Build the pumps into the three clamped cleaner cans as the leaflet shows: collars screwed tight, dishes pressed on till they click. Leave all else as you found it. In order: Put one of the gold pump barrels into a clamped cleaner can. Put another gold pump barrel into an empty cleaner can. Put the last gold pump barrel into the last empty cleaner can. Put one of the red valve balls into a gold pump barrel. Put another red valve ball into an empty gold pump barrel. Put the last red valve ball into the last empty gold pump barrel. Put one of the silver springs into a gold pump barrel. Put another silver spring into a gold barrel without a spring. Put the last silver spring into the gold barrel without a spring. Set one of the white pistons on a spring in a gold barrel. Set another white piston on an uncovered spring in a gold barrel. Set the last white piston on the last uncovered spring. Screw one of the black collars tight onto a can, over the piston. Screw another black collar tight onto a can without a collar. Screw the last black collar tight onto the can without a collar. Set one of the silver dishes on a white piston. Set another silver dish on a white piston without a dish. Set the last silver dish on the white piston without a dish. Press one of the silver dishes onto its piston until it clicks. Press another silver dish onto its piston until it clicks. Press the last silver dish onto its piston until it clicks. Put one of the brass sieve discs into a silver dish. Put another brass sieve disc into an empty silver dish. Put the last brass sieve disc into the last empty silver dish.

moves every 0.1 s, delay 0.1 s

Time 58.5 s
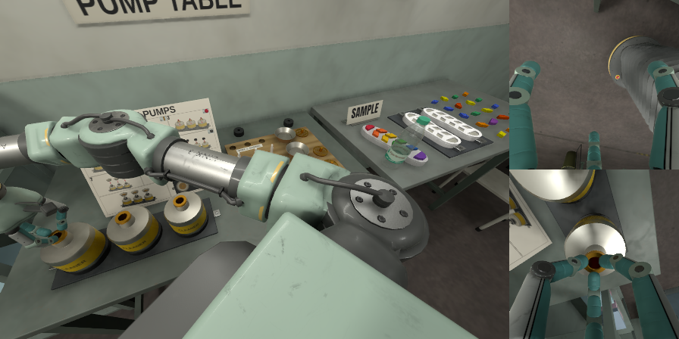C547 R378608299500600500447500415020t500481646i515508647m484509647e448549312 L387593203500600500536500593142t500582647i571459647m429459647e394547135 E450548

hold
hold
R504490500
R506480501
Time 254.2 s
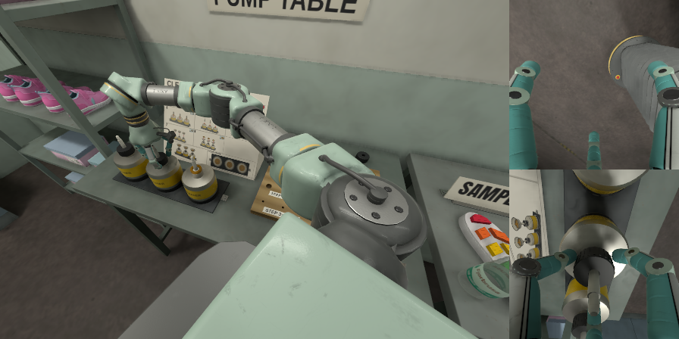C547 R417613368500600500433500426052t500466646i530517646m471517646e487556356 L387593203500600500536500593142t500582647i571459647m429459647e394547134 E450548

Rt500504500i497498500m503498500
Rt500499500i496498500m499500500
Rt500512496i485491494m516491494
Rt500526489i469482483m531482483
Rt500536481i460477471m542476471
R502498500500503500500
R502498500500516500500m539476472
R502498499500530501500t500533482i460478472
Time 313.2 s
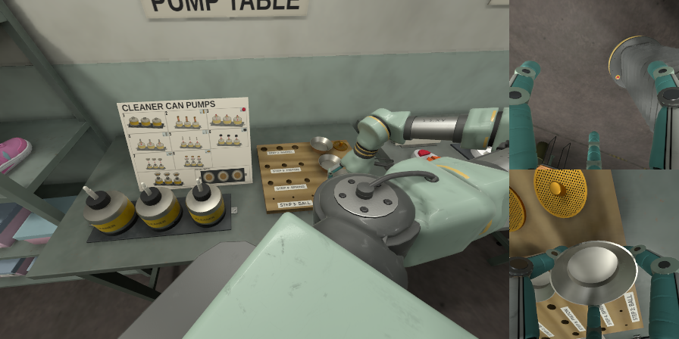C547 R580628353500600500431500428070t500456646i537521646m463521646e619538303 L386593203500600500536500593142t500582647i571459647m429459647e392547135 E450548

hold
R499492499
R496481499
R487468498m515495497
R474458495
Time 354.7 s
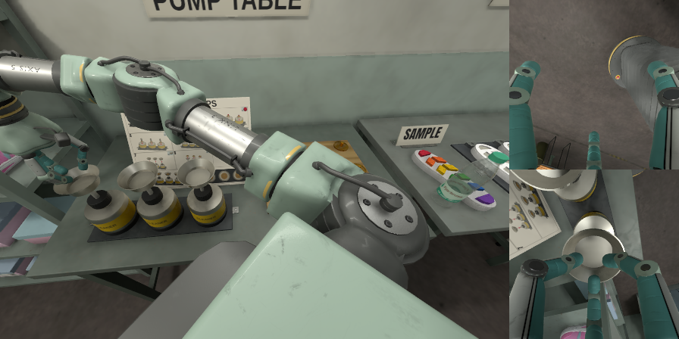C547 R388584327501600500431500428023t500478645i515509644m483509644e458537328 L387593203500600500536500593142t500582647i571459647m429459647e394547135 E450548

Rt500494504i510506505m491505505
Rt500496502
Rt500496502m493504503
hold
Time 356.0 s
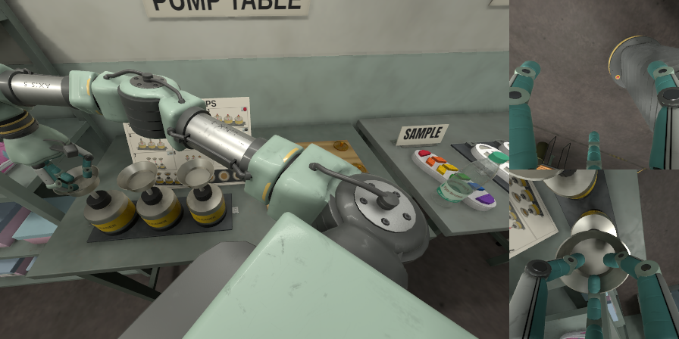C547 R387591327500600500431500428029t500477647i519511646m480511647e458542328 L387593203500600500536500593142t500582647i571459647m429459647e394547134 E450548

R503512500
R503515499
R502516499i502501501m497502501
R501517499t500498501i503501501
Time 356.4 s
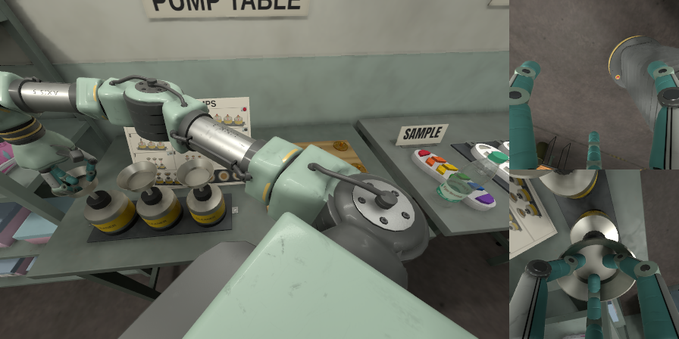C547 R387594327499600500431500428025t500479646i517511646m483510646e458544330 L387593203500600500536500593142t500582647i571459647m429459647e393547135 E450548

R500517499i504501502m495503502
R500516499499500499500t500497502i505501502
R500510499i506502502m493504502
R500502499t500496503i507502503
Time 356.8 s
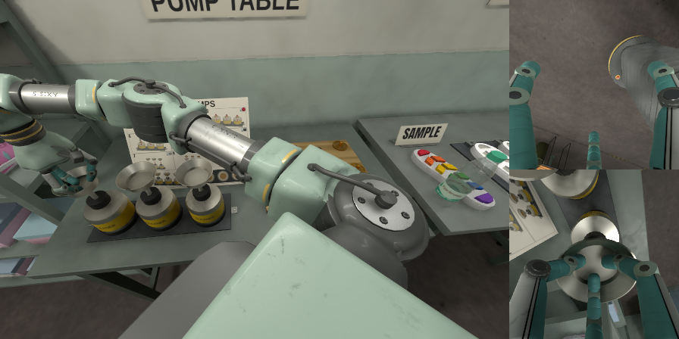C547 R386594328499600501431500428024t500479645i516510645m484509645e456544329 L386593203500600500536500593142t500582647i571459647m429459647e392547135 E450548

R501491499i508502503m492505503
R501479498i508503503
R502470499t500496502i507503502m492505503
R503464499m496502501
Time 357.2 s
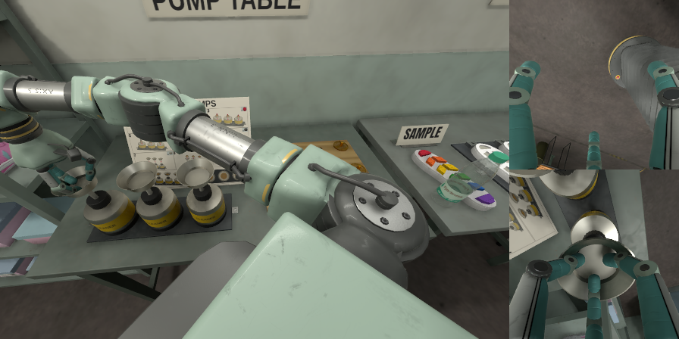C547 R387593327500600500431500428031t500476647i521511647m479512647e457542328 L386593203500600500536500593142t500582647i571459647m429459647e394547134 E450548

R505472499t500501499i498499499m502499499
R504483499i496499498m504498498
Rt500502499
hold
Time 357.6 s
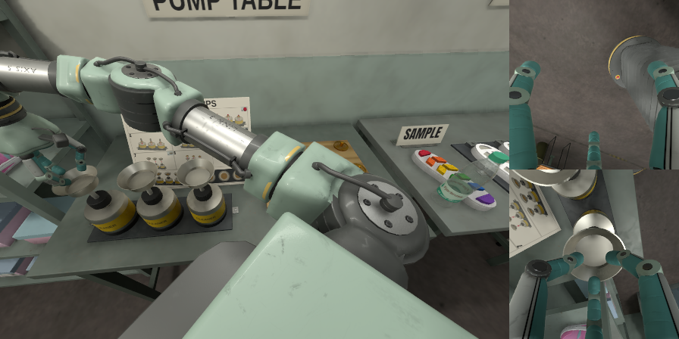C547 R387583327500600500431500428034t500476647i522512647m478513647e457536327 L387593203500600500536500593142t500582647i571459647m429459647e394547134 E450548

Ri499499500m501499500
hold
hold
hold
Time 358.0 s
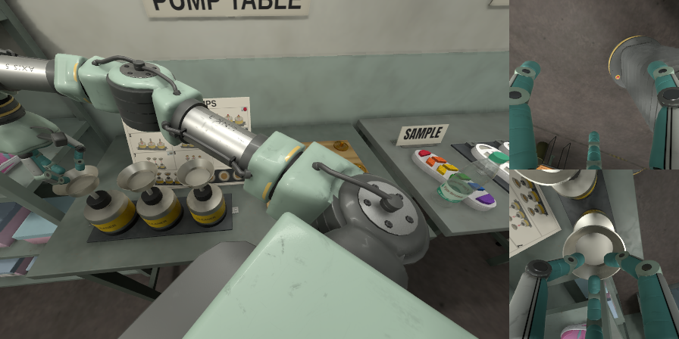C547 R387583327500600500431500428031t500477647i520512647m480512647e458536326 L387593203500600500536500593142t500582647i571459647m429459647e394547134 E450548

R504498499
R504499500
R504499500
hold
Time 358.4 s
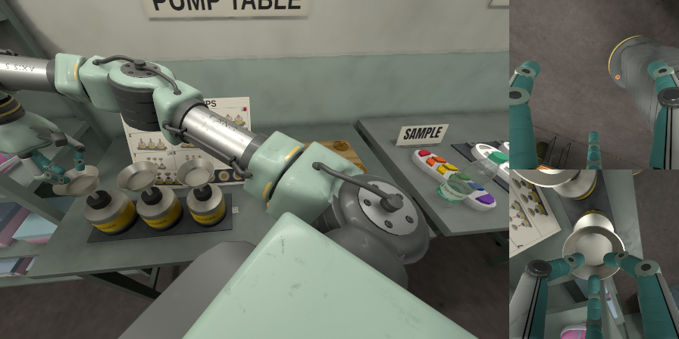C547 R387583326500600500431500428030t500477647i520511647m480512647e458536327 L387593203500600500536500593142t500582647i571459647m429459647e394547134 E450548

hold
hold
R510494500
R520490501e511501517
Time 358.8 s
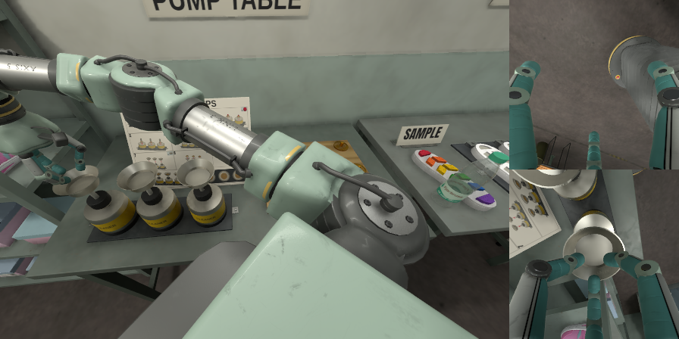C547 R388583327500600500431500428030t500477647i520511647m480512647e458536327 L387593203500600500536500593142t500582647i571459647m429459647e394547134 E450548

R536489503
R549492505
R560497506
R564501506
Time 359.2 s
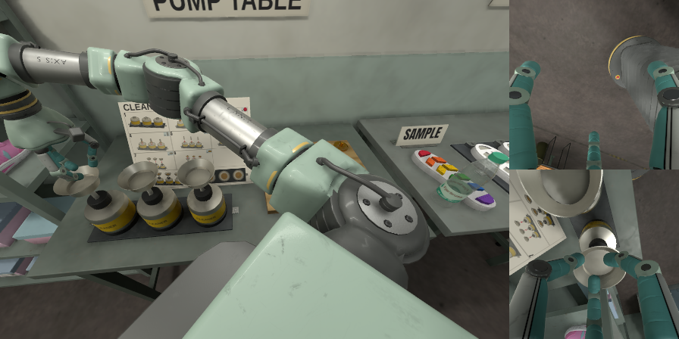C547 R399580328500600500431500428030t500477647i520511647m480512647e466537337 L387593203500600500536500593142t500582647i571459647m429459647e394547134 E450548

R564505505
R559507504
R547510503
R534514502
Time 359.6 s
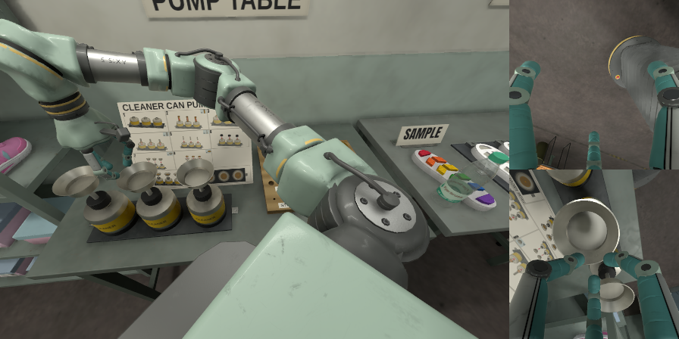C547 R418582329499600500431500428030t500477647i520511647m480512647e481540352 L387593203500600500536500593142t500582647i571459647m429459647e394547134 E450548

R519520502
R509524501
R504524500
R502520500
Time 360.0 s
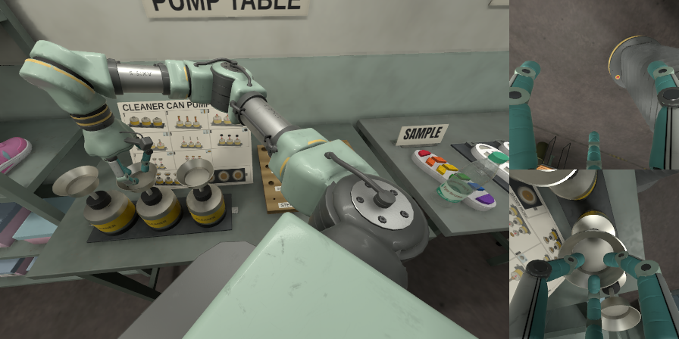C547 R425589330500600500431500428030t500477647i520511647m480512647e488545356 L386593203500600500536500593142t500582647i571459647m429459647e394547134 E450548

R502516500
R502514500
R502513500
R502515501t500499500i501501500
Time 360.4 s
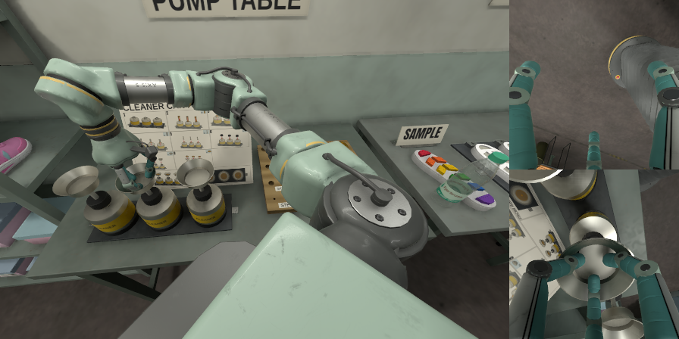C547 R425594330500600500431500428027t500478647i519511646m482510646e488550357 L387593203500600500536500593142t500582647i571459647m429459647e394547134 E450548

R501516501
R500518501m497502501
R500517500t500498501i503501501m496503501
R500516500i504502502m495503502
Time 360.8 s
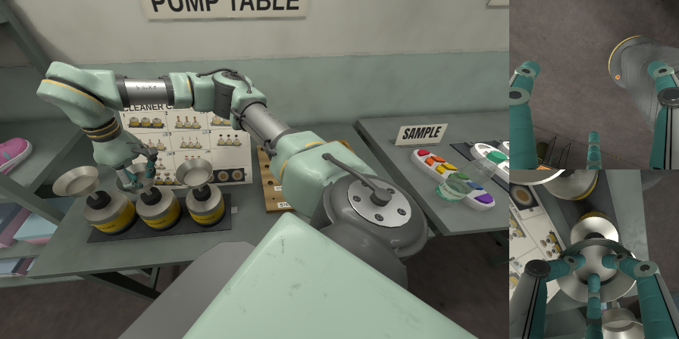C547 R424595331499600501431500428024t500478645i517510645m484509646e487550357 L386593203500600500536500593142t500582647i571459647m429459647e392547135 E450548

R500509500i505502502m494504502
R500500500t500497502i506503502m493504502
R501489500i507503502m492505502
R501477499t500497503m492505503
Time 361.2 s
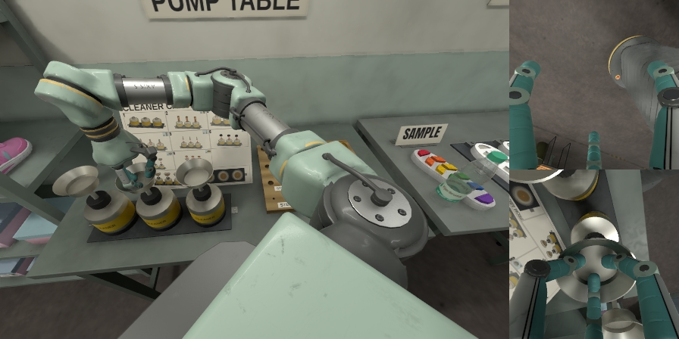C547 R424594331501600501431501428024t500478645i517510646m483509645e487550357 L386593203500600500536500593142t500582647i571459647m429459647e393547135 E450548

R502467499i507503502m492505502
R503465498t500500501i502501501m498501501
R503474499t500501499i498499500m503499499
Rt500502499i497498499m504498499
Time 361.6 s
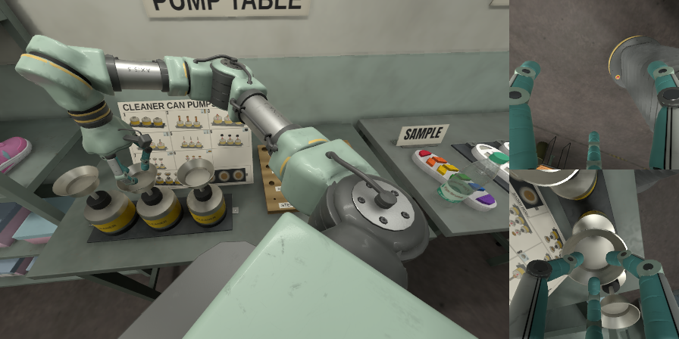C547 R425585330500600500431500428036t500476648i523513648m476514648e488544356 L387593203500600500536500593142t500582647i571459647m429459647e394547134 E450548

R502495500t500501499
hold
Rm501499500
hold
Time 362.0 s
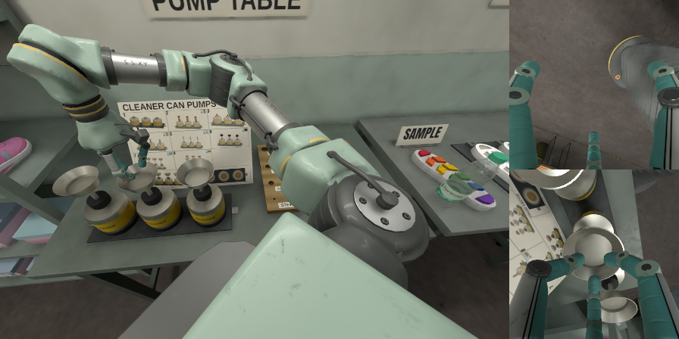C547 R425583330500600500431500428031t500477647i520511647m480512647e488542356 L387593203500600500536500593142t500582647i571459647m429459647e394547134 E450548

hold
R502499500
R501499500
hold
hold
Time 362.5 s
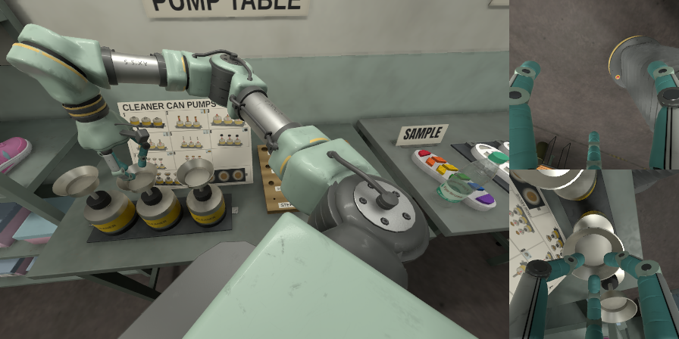C547 R425583330500600500431500428030t500477647i520511647m480512647e488542356 L387593203500600500536500593142t500582647i571459647m429459647e394547134 E450548

hold
hold
R509494501
R519490502
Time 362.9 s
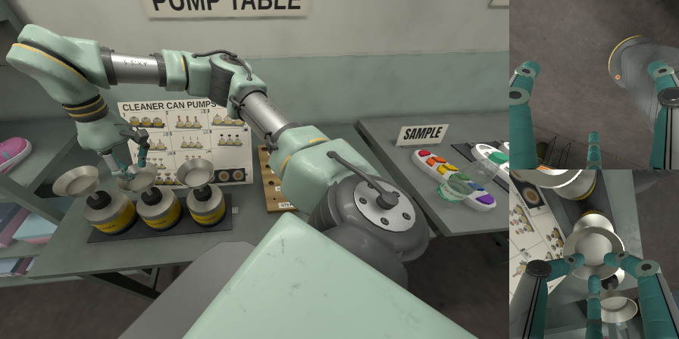C547 R425583330500600500431500428030t500477647i520511647m480512647e488542356 L387593203500600500536500593142t500582647i571459647m429459647e394547134 E450548

R535489504
R549492505
R560497506
R564501506
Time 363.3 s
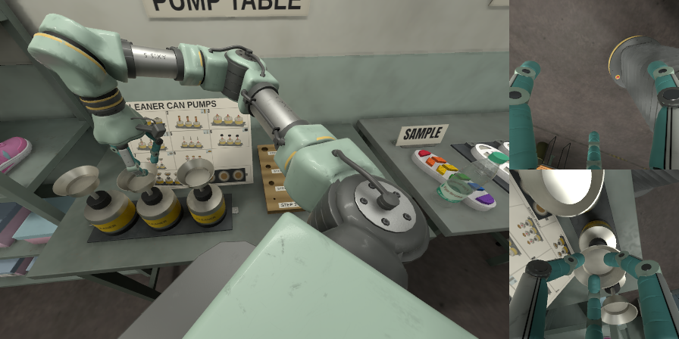C547 R436580331500600500431500428030t500477647i520511647m480512647e495541360 L387593203500600500536500593142t500582647i571459647m429459647e394547134 E450548

R563505506e550514517
R559507505
R547510504
R533513503
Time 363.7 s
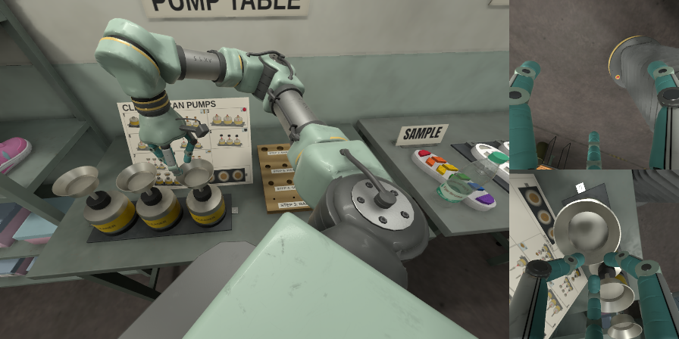C547 R455582333499600500431500428030t500477647i520511647m480512647e512544366 L386593203500600500536500593142t500582647i571459647m429459647e393547134 E450548

R518520501
R508524500
R503524500
R502520500
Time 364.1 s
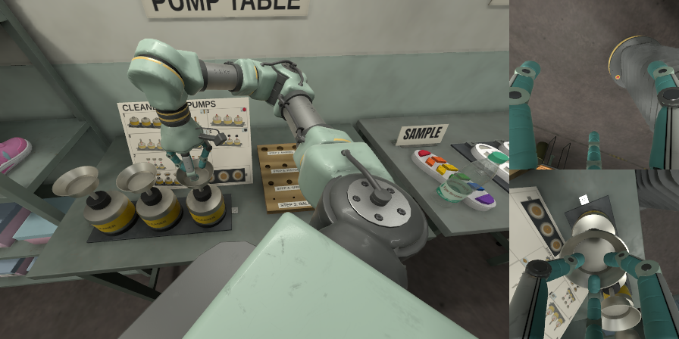C547 R461589333500600500431500428030t500477647i520511647m480512647e520549367 L386593203500600500536500593142t500582647i571459647m429459647e393547134 E450548

R502517500
R502515499
R502513500
R501515500
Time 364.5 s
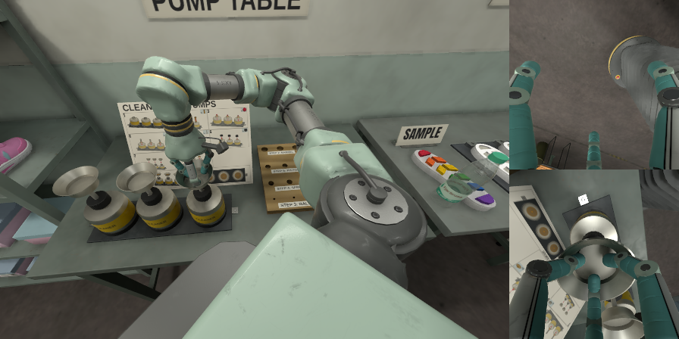C547 R461594334499600500431500428027t500478646i518511646m482510646e520553367 L386593203500600500536500593142t500582647i571459647m429459647e393547134 E450548

R501516500i502501501m497502501
R500517500m496502501
R500517500i504502501m495503501
R500516500t500498502i505502502m494503502
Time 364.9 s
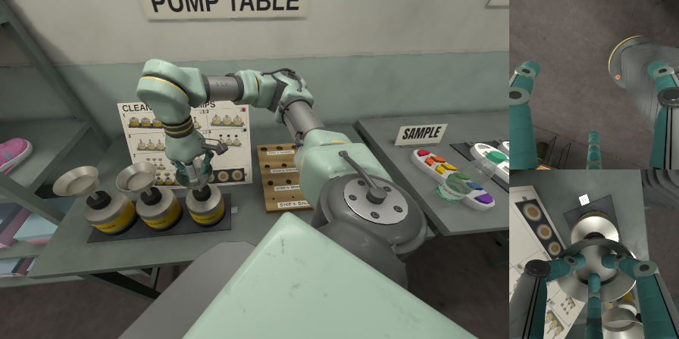C547 R461595334499600501430501428024t500478645i517510645m484509645e519554368 L386593203500600500536500593142t500582647i571459647m429459647e392547135 E450548

R500509500t500497502i506503502m493504502
R500500499t500497503i507503503m492504503
R501489499i508504503m491505503
R501477499t500496503m491505503
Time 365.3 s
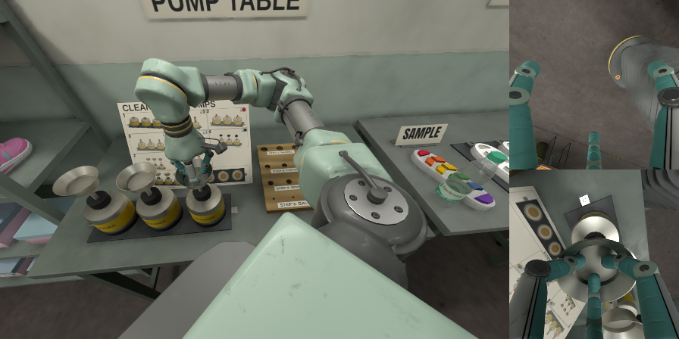C547 R461594334501600501431501428024t500479646i517510646m483510646e519553368 L386593203500600500536500593142t500582647i571459647m429459647e393547135 E450548

R502468499i507503502m491505502
R502466498t500499500i501500500m498501500
R503475498t500501499i498499499m503498499
Rt500502499i496498499m505497499
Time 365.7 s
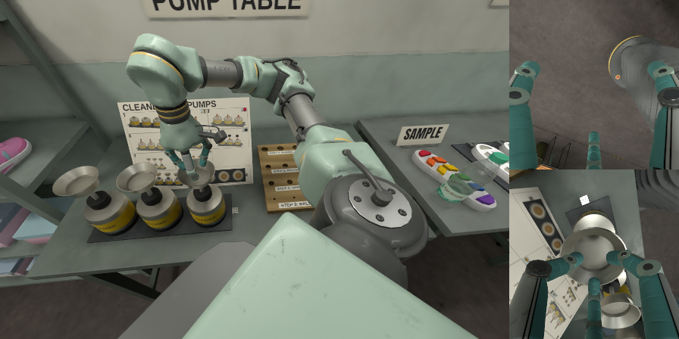C547 R462585333500600500431500428037t500475648i523513648m475514648e520548367 L387593203500600500536500593142t500582647i571459647m429459647e394547134 E450548

R501495500t500502499
hold
hold
hold
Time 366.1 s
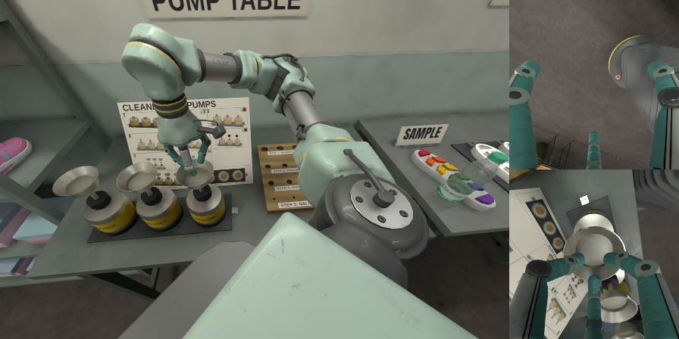C547 R461584333500600500431500428030t500477647i520511647m480512647e519546367 L386593203500600500536500593142t500582647i571459647m429459647e393547134 E450548

hold
R510494501t500499500i501501500m499500500
R520490503
R538490506
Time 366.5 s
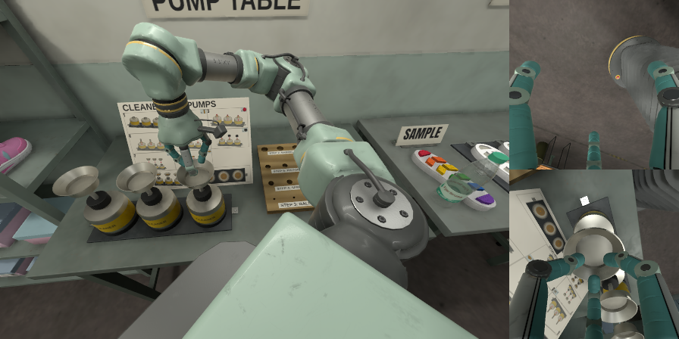C547 R463583334500600500431500428031t500477647i520512647m480512647e520546367 L386593203500600500536500593142t500582647i571459647m429459647e394547134 E450548

R552495508
R563501510
R568506511
R569509511
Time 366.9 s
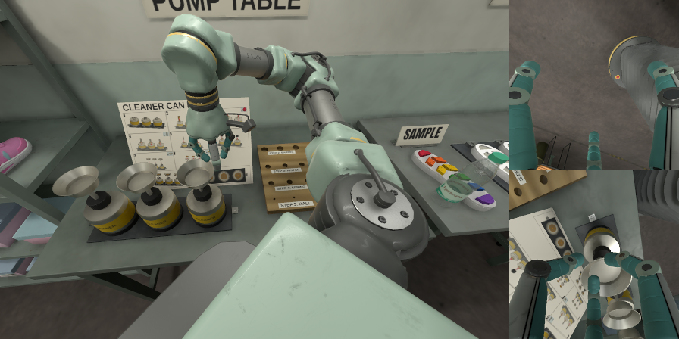C547 R479582336500600500431500428032t500476647i521512647m479512647e535545368 L386593203500600500536500593142t500582647i571459647m429459647e394547134 E450548

R568511511
R568512510
R567513510
R567514509
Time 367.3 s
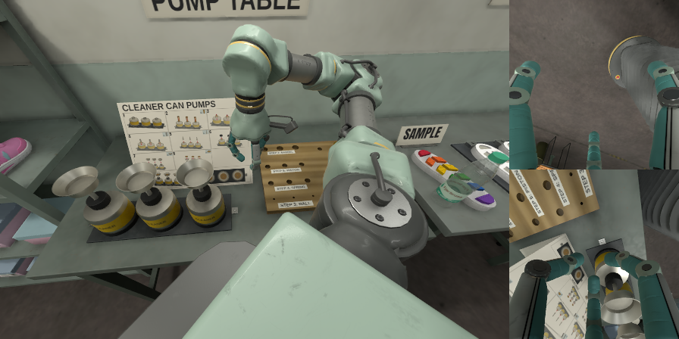C547 R501586340499600500431499428032t500476647i521512647m479512647e561547363 L386593203500600500536500593142t500582647i571459647m429459647e393547134 E450548

R567514510
R567515510
R567515510
R567515510e563496436
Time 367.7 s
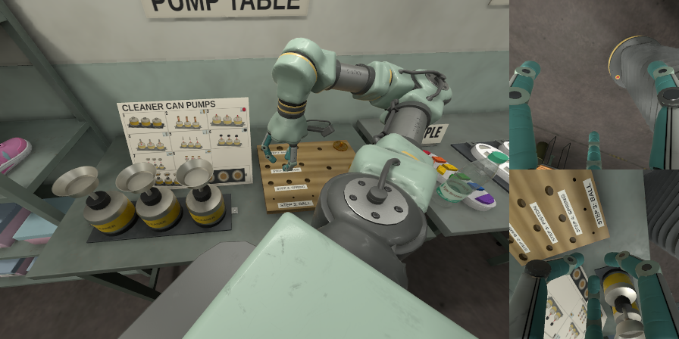C547 R523591344499600500431499428032t500476647i521512647m479512647e588547348 L386593203500600500536500593142t500582647i571459647m429459647e393547134 E450548

R567515510
R566516510
R566517509
R566518509
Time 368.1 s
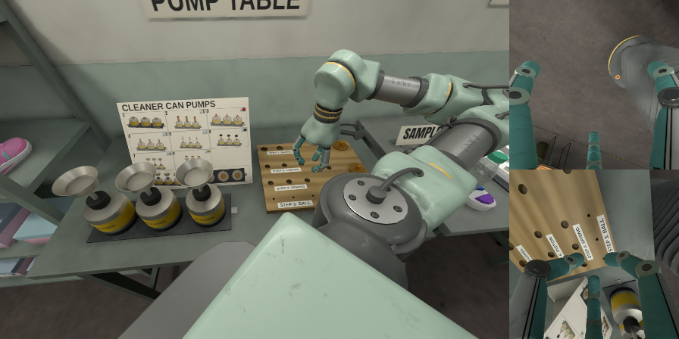C547 R544596348499600499431499428032t500476647i521512647m479512647e609546326 L386593203500600500536500593142t500582647i571459647m429459647e392547135 E450548

R566518510501500499500
R566519510e520497448
R566520510
R565522509
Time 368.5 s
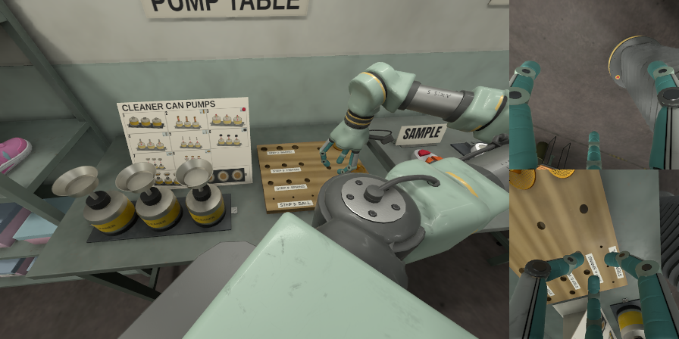C547 R566603351500600500431500428032t500476647i521512647m479512647e618543307 L386593203500600500536500593142t500582647i571459647m429459647e392547135 E450548

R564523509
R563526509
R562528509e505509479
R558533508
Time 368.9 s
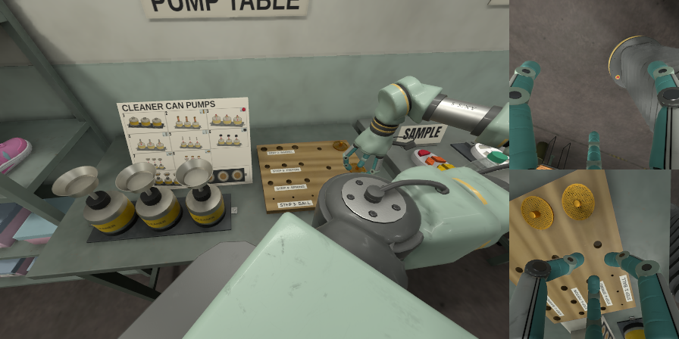C547 R587611355500600500431500428032t500476647i521512647m479512647e621543295 L386593203500600500536500593142t500582647i571459647m429459647e392547135 E450548

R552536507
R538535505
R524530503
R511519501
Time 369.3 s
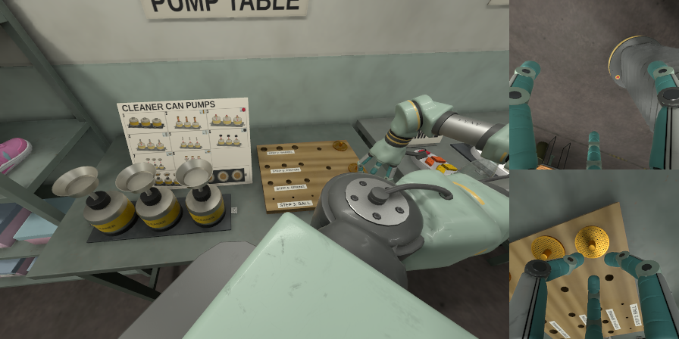C547 R603623357500600500431500428032t500476647i521512647m479512647e622548291 L386593203500600500536500593142t500582647i571459647m429459647e392547135 E450548

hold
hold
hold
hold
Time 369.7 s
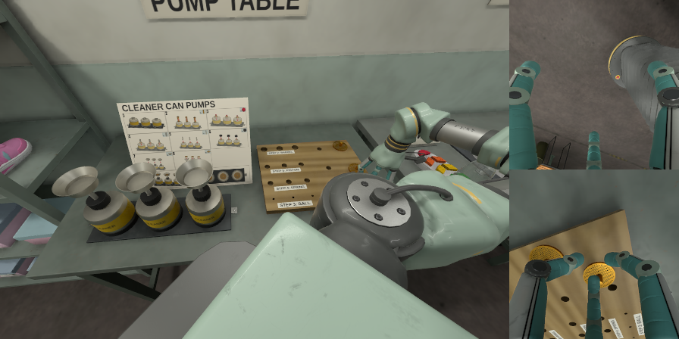C547 R605627358500600500431500428032t500476647i521512647m479512647e622550292 L386593203500600500536500593142t500582647i571459647m429459647e392547135 E450548

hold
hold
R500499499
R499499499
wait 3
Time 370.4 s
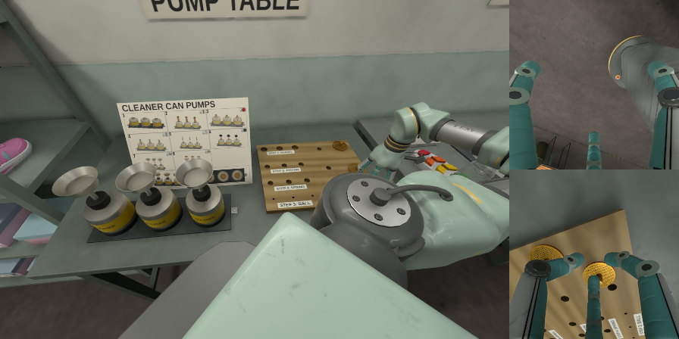C547 R604627358500600500431500428032t500476647i521512647m479512647e622550292 L386593203500600500536500593142t500582647i571459647m429459647e392547135 E450548

R495492500
R487487500
R474487501e499499507
R464493502
